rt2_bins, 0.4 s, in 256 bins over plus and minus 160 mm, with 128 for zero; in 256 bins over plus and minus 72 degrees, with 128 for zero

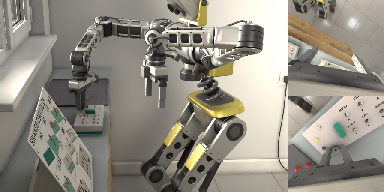R 482 -130 59, 0 0 -100, 63 77 0, 32. L 321 312 223, 0 0 -100, 0 100 0, 110. Base. Camera 830 1588 710, -33 -89 -33, -94 34 1

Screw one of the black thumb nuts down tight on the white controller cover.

0 128 128 128 128 128 150 255 128 128 128 128 128 128 0 128 128 128
